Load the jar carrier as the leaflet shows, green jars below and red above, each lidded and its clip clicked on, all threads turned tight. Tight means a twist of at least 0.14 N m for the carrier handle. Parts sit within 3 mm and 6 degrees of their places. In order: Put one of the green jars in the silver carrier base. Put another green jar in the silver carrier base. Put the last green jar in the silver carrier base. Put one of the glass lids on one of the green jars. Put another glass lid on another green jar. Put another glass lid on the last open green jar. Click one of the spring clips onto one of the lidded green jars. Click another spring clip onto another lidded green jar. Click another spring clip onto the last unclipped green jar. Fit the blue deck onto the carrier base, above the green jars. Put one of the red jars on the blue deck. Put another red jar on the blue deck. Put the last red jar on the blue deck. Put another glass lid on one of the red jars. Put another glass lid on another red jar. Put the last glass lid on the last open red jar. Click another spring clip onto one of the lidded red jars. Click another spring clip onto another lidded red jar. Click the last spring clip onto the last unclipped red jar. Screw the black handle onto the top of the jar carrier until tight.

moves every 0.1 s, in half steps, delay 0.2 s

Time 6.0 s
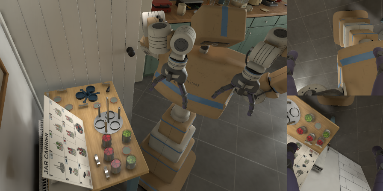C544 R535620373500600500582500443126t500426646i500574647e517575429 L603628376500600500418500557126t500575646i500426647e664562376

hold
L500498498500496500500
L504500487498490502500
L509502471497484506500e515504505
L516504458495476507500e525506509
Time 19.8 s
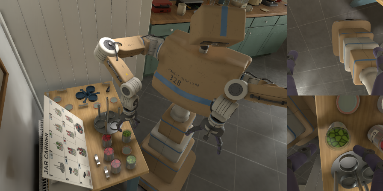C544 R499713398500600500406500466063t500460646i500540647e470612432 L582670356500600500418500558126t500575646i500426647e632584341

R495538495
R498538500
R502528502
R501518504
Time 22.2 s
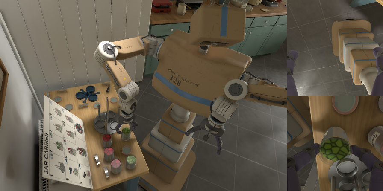C544 R495712401500600500405500467047t500468646i500532646e466612436 L583670356500600500418500558126t500575646i500426647e632584341

R443478567500514500500e460486578
R446502563502510500500e466506567
R457524549502506500500e475518546
R477538528
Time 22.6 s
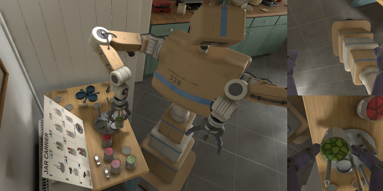C544 R482708415500600499403500476047t500468646i500532646e457608453 L582670356500600500418500557126t500575646i500426647e633584341

R492532513
R501514504
hold
hold
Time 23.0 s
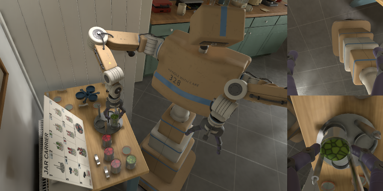C544 R479715418500600500403500477047t500468646i500532646e455613455 L582670356500600500418500557126t500575646i500426647e633584341

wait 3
R502496500
hold
hold
R504514501e496522497
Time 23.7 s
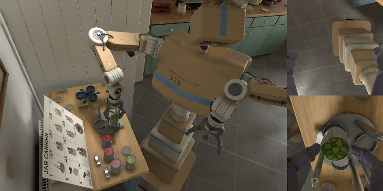C544 R479715418500600500403500477047t500468646i500532646e456613455 L582670356500600500418500558126t500575646i500426647e632584341

R504532501e495540495
R504530501
R504522503
hold
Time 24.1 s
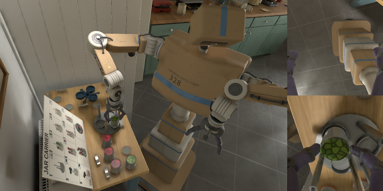C544 R480721418500600500403500477047t500468646i500532646e455619454 L582670356500600500418500558126t500575646i500426647e632584341

R502500502
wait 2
Rt500513497i500480495
Rt500505499i500493499
Rt500499500i500501500
Rt500497500i500503500
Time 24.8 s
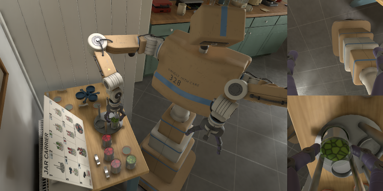C544 R480721418500600500403500477050t500467646i500534647e455620454 L582670356500600500418500557126t500575646i500426647e632584341

Rt500495500i500505500
Rt500492500i500507500
R502498500t500494500
Rt500497500i500503500
R502492500
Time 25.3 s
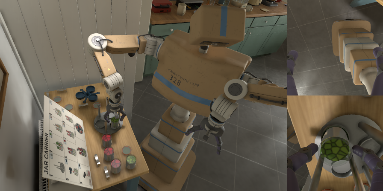C544 R480722418500600500403500477064t500459646i500540647e455620454 L582670356500600500418500558126t500575646i500426647e632584341

R504470499
R511444496500502500500
R532434479496510499500
R555440463494518499500
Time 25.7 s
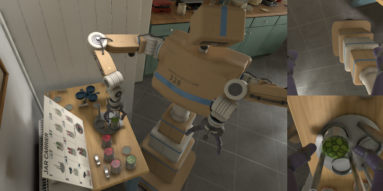C544 R480716418500600500402500478064t500459646i500540647e455616455 L582670356500600500418500558126t500575646i500426647e632584341

R570458448494522499500
R575480434492526499500
R573496424492530499500
R565504418492528501500 L502498502
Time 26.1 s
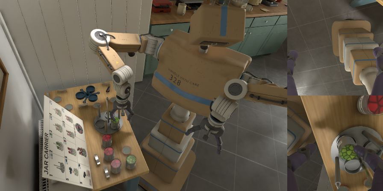C544 R494707407500600494400500494064t500459646i500540647e461611444 L582670356500600500418500557126t500575646i500426647e632584341

R554506412490528500500e558512425
R543506406490528500500e556512435
R530506404489528502500e557512443
R520506402489528502500e556520449
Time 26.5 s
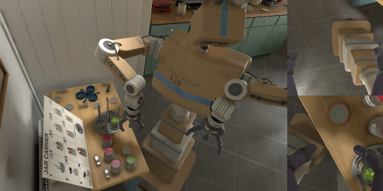C544 R506709387498599489401500515064t500459646i500540647e473614428 L582670356500600500418500558126t500575646i500426647e632583341

R509506404489528502500e555524455
R500506411489526504500e551520463
R493508426489520504500
R491508450491514503500
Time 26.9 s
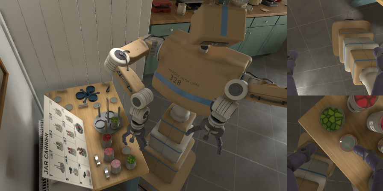C544 R508711366494599484407500536064t500459646i500540647e486618417 L583670356500600500418500558126t500575646i500426647e632584341

R492506474495508503500
R495502493498502502500
hold
hold
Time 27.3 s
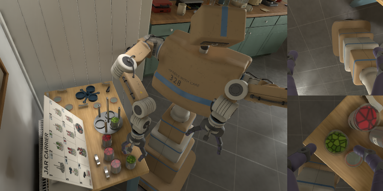C544 R508712358492598482409500542064t500459646i500540647e491620414 L583670356500600500418500558126t500575646i500426647e632584341

hold
hold
R497496504
R497498506
hold
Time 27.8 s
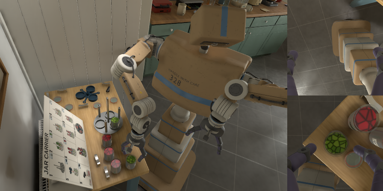C544 R507712358491598481409500542064t500459646i500540647e491620415 L583670356500600500418500557126t500575646i500426647e632584341

hold
hold
R499516504
R497536504
R497540504
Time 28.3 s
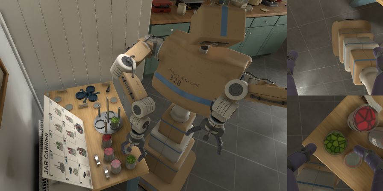C544 R507713358491598481409500542064t500459646i500540647e490621415 L583670356500600500418500557126t500575646i500426647e632584341

R499530504
R500520502
R499514504
R501508504
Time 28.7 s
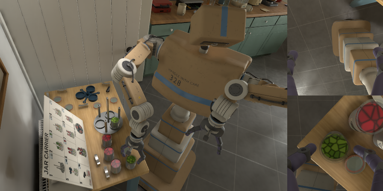C544 R507721358491598481409500542064t500459646i500540647e491626414 L583670356500600500418500557126t500575646i500426647e632584341

hold
hold
R500496502
Rt500505500i500495500
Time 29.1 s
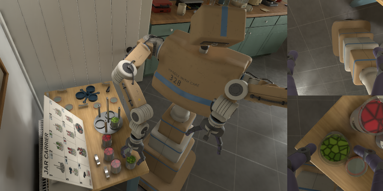C544 R507723359491598481409500542064t500459646i500540647e491627414 L583670356500600500418500558126t500575646i500426647e632584341

hold
Rt500505500i500495500
Rt500505500i500495500
Rt500505500i500495500
Rt500505500i500495500
Rt500501500i500498500
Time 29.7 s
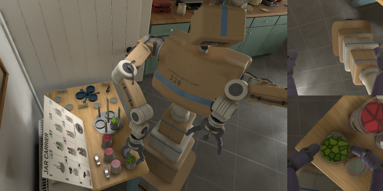C544 R507723358491598481409500542049t500467646i500533647e491627414 L583670356500600500418500558126t500575646i500426647e632584341

Rt500506499i500489498
Rt500513497i500480495
Rt500517495i500474492
R499494506500502500500i500476493
R494474511500504500500t500518495i500475492
R488452520500506500500
R477448537500510500500
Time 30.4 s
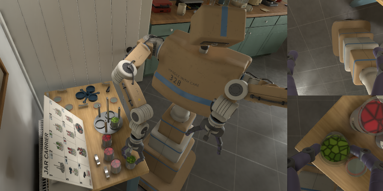C544 R507722359491598481410500543047t500468646i500532646e490626414 L583670356500600500418500558126t500575646i500426647e632584341

R467454549500512500500
R461460556500514500500
R461466558500516500500
R459466558500516500500
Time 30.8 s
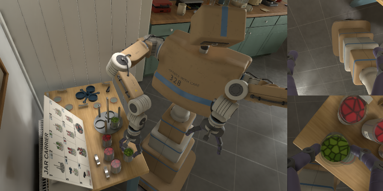C544 R500711368489598482414500551046t500469646i500532646e481619421 L583670356500600500418500558126t500575646i500426647e632584341

R461466558502514500500
R461464558502514500500
R460464554502514500500
R449472544502512498500
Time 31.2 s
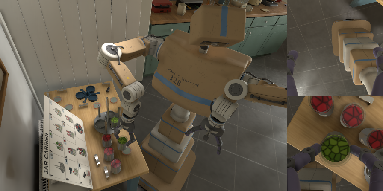C544 R491704380487598482420500560046t500469646i500532646e470613431 L582670356500600500418500557126t500575646i500426647e632584341

R439478534502512498500
R434486531502512500500
R432490530500512502500
R433494533500510500500e476496544
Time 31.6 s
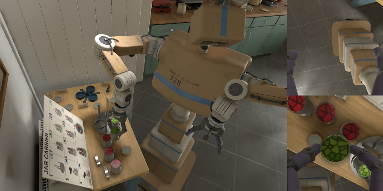C544 R480700388487598484425500566046t500469646i500532646e463611441 L582670356500600500418500557126t500575646i500426647e632584341

R435494533500510500500
R435492535500510502500
R438494538500508502500
R447496547500506500500
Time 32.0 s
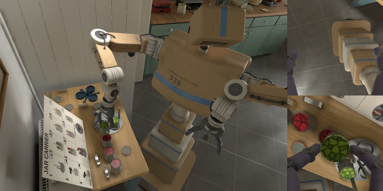C544 R463699395485598485431500573046t500469646i500532646e457611452 L582670356500600500418500558126t500575646i500426647e633584341

R457496557502506500500
R464496565502506502500
R468496567500504502500
R468496567500504500500
